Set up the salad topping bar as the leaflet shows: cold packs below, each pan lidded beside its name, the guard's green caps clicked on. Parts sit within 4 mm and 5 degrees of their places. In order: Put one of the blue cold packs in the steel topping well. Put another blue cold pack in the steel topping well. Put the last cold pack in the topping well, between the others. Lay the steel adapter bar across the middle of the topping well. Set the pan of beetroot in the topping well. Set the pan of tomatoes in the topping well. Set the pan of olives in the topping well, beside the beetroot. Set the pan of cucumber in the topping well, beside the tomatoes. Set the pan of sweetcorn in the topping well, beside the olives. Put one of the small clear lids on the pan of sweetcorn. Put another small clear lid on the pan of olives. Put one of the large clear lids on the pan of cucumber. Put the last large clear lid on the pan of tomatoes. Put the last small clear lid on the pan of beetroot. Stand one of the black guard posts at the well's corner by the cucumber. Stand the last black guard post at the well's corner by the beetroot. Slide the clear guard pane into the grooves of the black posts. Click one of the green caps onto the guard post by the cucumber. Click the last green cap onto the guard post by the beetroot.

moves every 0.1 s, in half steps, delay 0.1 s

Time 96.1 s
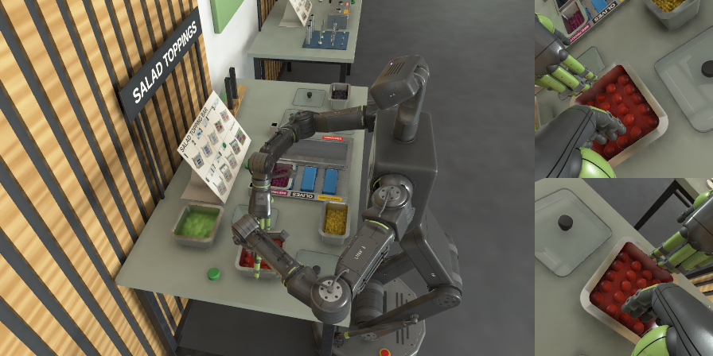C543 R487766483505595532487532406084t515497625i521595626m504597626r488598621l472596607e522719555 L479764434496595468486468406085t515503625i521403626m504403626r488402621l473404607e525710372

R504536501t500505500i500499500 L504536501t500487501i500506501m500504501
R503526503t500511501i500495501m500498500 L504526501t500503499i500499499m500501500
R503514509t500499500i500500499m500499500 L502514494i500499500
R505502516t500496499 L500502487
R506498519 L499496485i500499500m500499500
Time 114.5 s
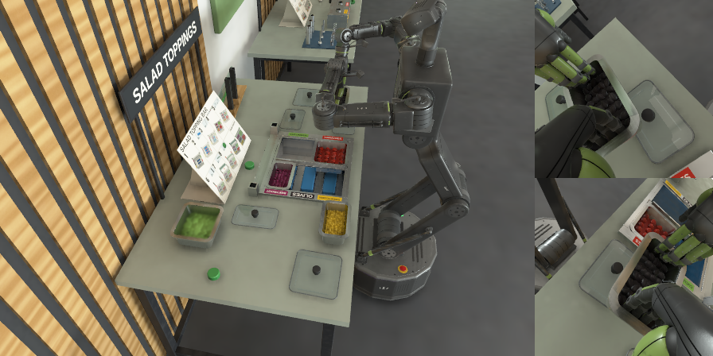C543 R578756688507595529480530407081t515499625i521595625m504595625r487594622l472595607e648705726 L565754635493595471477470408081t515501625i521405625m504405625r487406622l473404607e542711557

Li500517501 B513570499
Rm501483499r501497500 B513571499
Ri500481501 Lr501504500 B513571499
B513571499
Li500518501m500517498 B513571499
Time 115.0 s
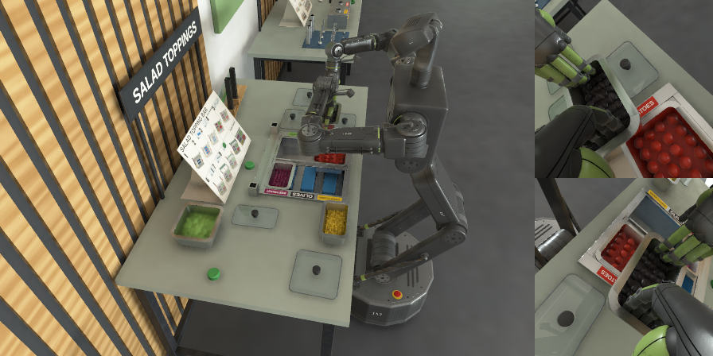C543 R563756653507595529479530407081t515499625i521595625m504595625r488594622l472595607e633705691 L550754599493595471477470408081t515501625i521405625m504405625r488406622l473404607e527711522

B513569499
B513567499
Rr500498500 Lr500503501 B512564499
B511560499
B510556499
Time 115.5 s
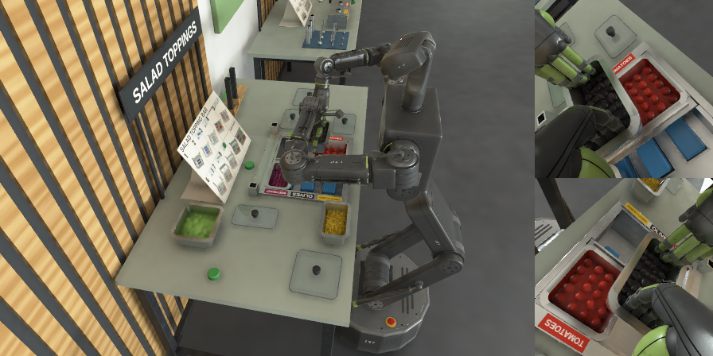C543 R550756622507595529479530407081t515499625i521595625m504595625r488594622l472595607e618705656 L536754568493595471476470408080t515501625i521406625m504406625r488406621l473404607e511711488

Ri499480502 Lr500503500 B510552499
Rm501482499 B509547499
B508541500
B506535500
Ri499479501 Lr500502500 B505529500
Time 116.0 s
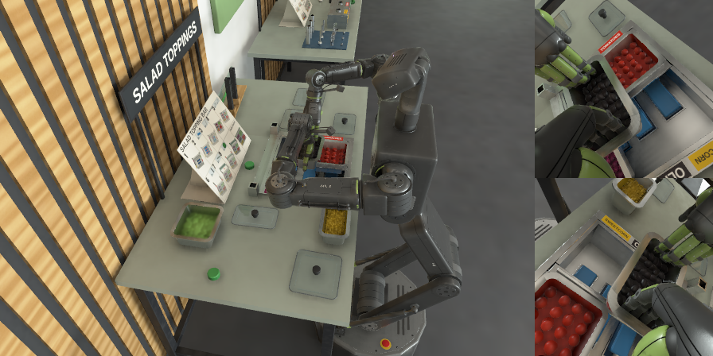C543 R538756595507595529479530407081t515499625i521595626m504595625r488594621l472595607e608705631 L525754541493595471476470408081t515501625i521405625m504405625r488406622l473404607e500711464

Ri499479500m500482499 B504523499
B503516499
Rr500499501 B502509500
Ri500480500
Li499519501m500518499
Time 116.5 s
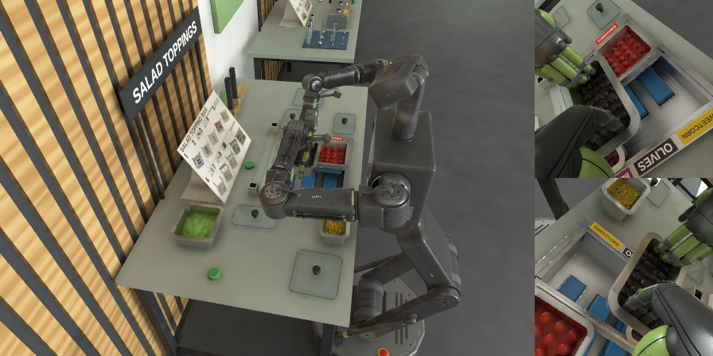C543 R534756586507595529479530407080t515499625i521594626m504594625r488594622l472595607e603705621 L521754533493595471476470408081t515501625i521405625m504405625r487406621l473404607e496711453

hold
Rr500499500
hold
Rr499499499 Lm501518499
Rm501483498 Lr501502501
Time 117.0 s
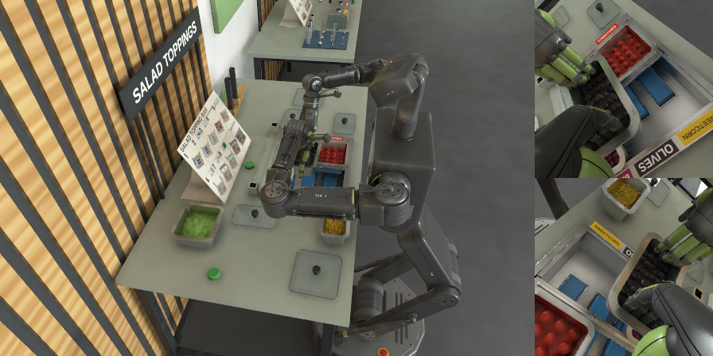C543 R535756587507595529478530407080t515499625i521594625m504594625r488594622l472595607e603705621 L521754533493595471476470408081t515501625i521405625m504405625r487405621l473404607e495711453

hold
hold
R503498499500500500500 L503498499500500500500
Rr501500500 L501498496i500520501r500502500
Rr501501500
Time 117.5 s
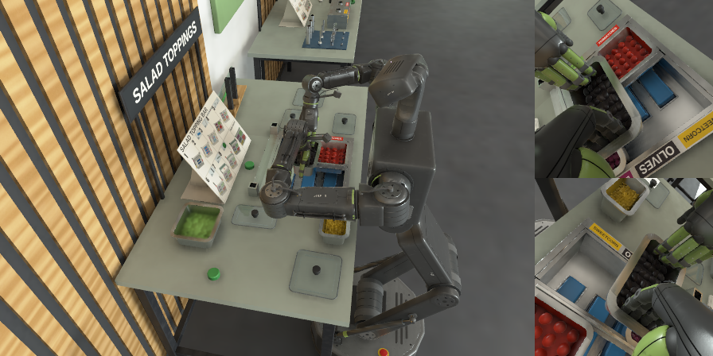C543 R534756586507596528479528406075t515499625i521589626m504589625r487594621l472595607e603705621 L522754535493596472476471407076t515501625i521410626m504410626r488407622l473404607e496712453

Ri499486500m500489499 Li500514500m500512498r499498499
Ri499487500m500490499 Li499513500m500511498
R505508510506502500500i499488500m500491500 L499512483i499512500m499510498
R507530517508502501500i499489500m500492500 L499536472495496503500i499511500m499509499
R507554517510502501500i500489500m500493500 L501562466494496504500i500511500m500509499
R507572511510500501500i500488501 L504582470496496505500i500512501
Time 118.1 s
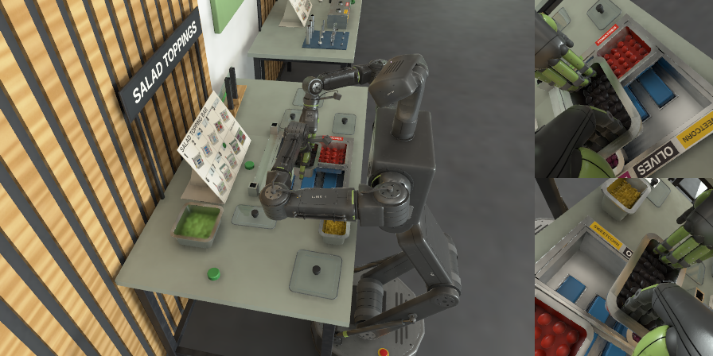C543 R535759586507596529479529407078t515499625i521592625m504592626r488595621l472595607e603705621 L522758533493596472477471407079t515501625i521407626m504407625r487405621l473404607e496714452

R508582507m501488499 L505592472497496503500m500513499
R508586507 L504590476
R506576508i499484501r500499501 L501580479i500516501
R505560510i499483501r500498501 L498566480e507526492
R506540515m500486499 L498546482i500517501m501515500r500501501
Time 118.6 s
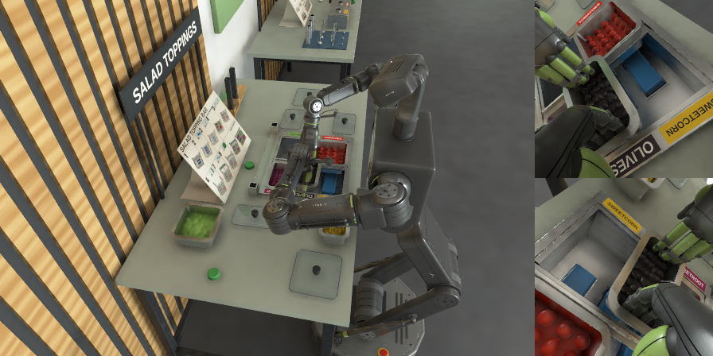C543 R535780585506595531479531407082t515499625i521596625m504596625r488596621l472595607e602709620 L523779531492596472479471407082t515501625i521404625m503404625r487404621l473404607e498726449

R504522518505502497500m500485499 L497526489496498499500
R503512522506502496500 L497518491495500496500r501502501
R502512520504502493500i499482501m500485499r499497500 L495516490495500496500i500517501
R501512517 L490516486i500518501m500516499
R496508518m500484499 L488512485
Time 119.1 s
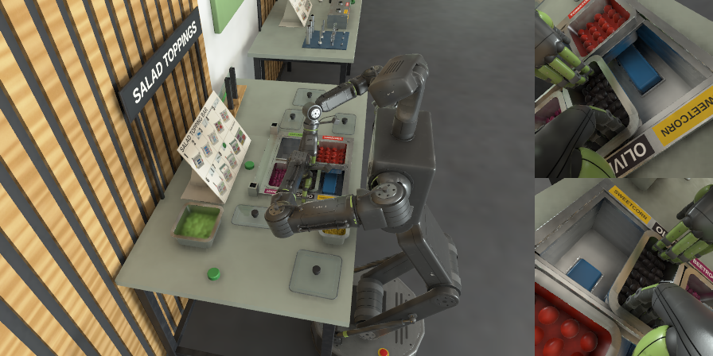C543 R536787585508595530480531407082t515499625i521596625m504596625r488596622l472595607e600712620 L523786531495596472478472407082t515501625i521404625m504405625r488405622l473404607e499729449

R497504516506502502500 L491508484494498504500
R503504516506502506500 L495508484496498507500i500518501r500501500
R506504515i499482501r500497500 L498508482496500507500
R503502516508502503500 Lr499501499
R503502516 L496508482i500518501
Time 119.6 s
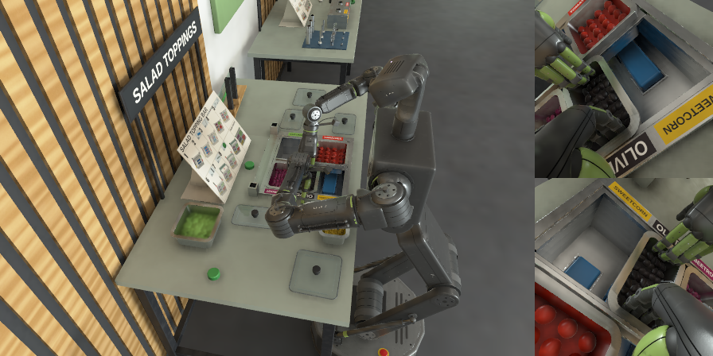C543 R535789585506595530479531407080t515499625i521594625m504595625r487595621l472595607e600712620 L522788532492596473478472406081t515501625i521405625m504405625r488405622l473404607e499729449

Rr501498501
Lr500501500
R501502509t500490499i499493503m500496502r501510501l500508496 L497508491t500509499i499508503m501505501r500493500l499492496
R498502493i499495503m500498502r500512500 L502508507i499507503m501503501r500492500
R494500479i499496502m500501502 L504506520i499505503m500500501r500492500
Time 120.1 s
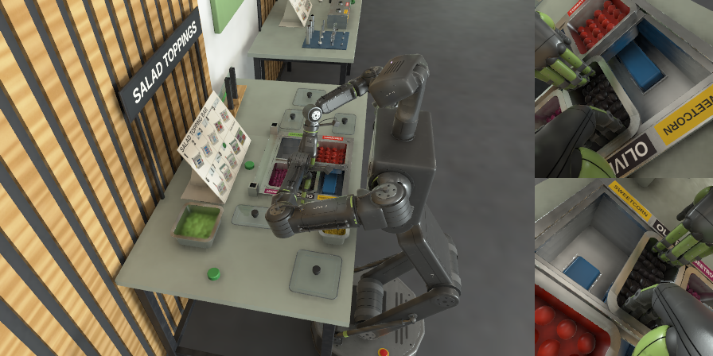C543 R535789585505595531479531407081t515497625i521593626m504593625r488595622l472597606e600712620 L522788532492596473478472407082t515503625i521406626m504406625r487405621l472403606e499729449

R491498470i500500501m499504501r500503499 L507500530i500502501m500496501r500495500l500498499
R493484470i500508498m500509499 L508482526i500493499m499490500
R498464480i501512497m500510498 L504462512i501488497m500490499
R501448490i501511497 L500446500i501487497
R500440494 L496436494m500496499
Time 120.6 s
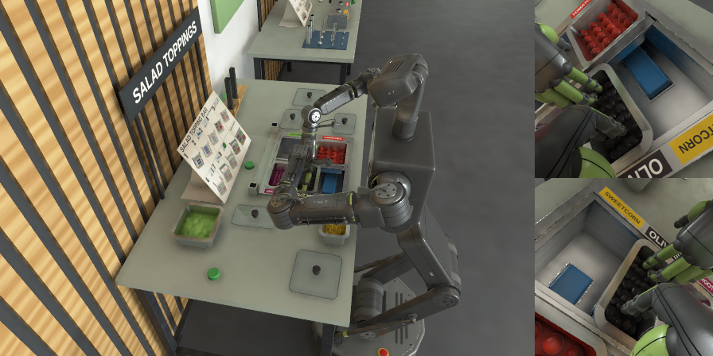C543 R533784579506594533478533408095t515489624i520595627m504602626r488605622l472603603e597714620 L523784538492595470479469407094t515510624i521403627m504398626r487395621l472397603e501728456

R491442490501500503500 L484442486501500503500i500494498
R477456482501500504500 L465454473502500507500
R455466470500500506500e458504499 L446464461503498509500
R437470460501500511500e439512494 L429468449504498512500e482468441
R424470449502500513500i500503499 L419470441504500514500
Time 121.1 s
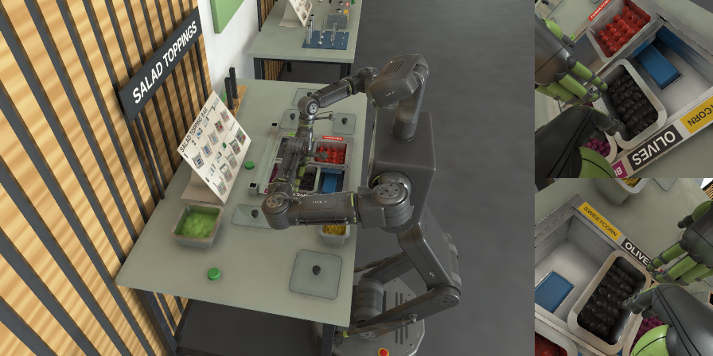C543 R526772575502594533477533408096t515489624i521601626m504604625r488605622l472603603e593712620 L514771532486595472481470406096t515510624i521399626m504396625r487395621l472397603e497721450

R420470444504500514500 L415472438502500513500
R415470444504500514500 L417474438502500513500
R415474444502500513500 L415474440502500513500
R415476444502500513500 L415478440503500511500
R413478444502500513500 L415480440503500511500
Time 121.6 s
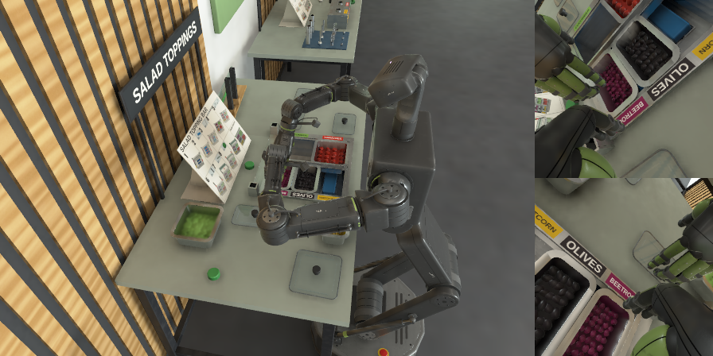C543 R502765560491593535473532409096t515489624i521602626m504604625r488605622l472603603e570718614 L490764516475593475485470406096t515510624i521399626m504396625r487395621l472397603e494714431

R412480443502500513500 L413482437503500511500
R413482444503498511500 L412482437503500511500
R413482444503498511500 L413482437502498513500
R413484444502500513500e429492442 L413484437500498513500e508486458
R413484444504500514500 L413486437500500513500e507486466
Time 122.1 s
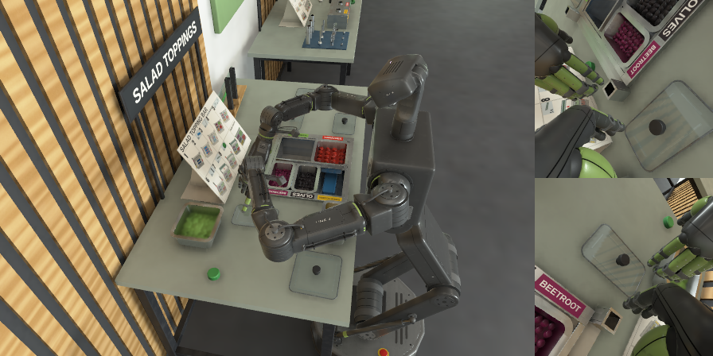C543 R478761545481591537470531410096t515489624i521602626m504604625r488605622l472603603e549720601 L466760499465591477489471405096t515510624i521399626m504396625r487395621l472397603e496711416

R413486444504500514500 L413488439502500513500
R413488444502500513500 L415488440503500511500
R413488444501500515500 L415490438502500513500
R413490445503498516500 L415490440502500513500
R413492445503498516500 L413492437500500513500
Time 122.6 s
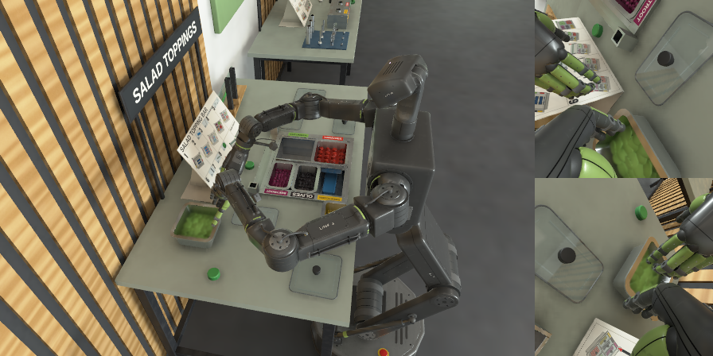C543 R453758530471587539466529410096t515489624i521602626m504604625r488605622l472603603e532717582 L441757483455587478492472404096t515510624i521399626m504396625r487395621l472397603e498710407

R418494449503500516500 L420492444501500515500
R427496454504500514500 L429494449501498515500
R441496463504500514500 L442496459500498513500
R458496475503500511500 L459494471501500509500
R477498488 L478496484500500506500
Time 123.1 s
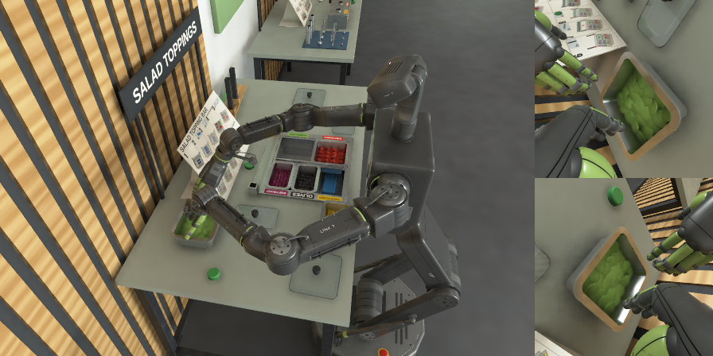C543 R434757518462582542463528411096t515489624i521602626m504604625r488605622l472603603e522714560 L422756470447582479495472404096t515510624i521399626m504396625r487395621l472397603e499711406

R492496497 L493496496
hold
R503498503 L503496503
hold
R501508503t500507501i500493500m500495500r500490500l500493504 L503506503t500493501i500506500m500510500r500506500l500504502
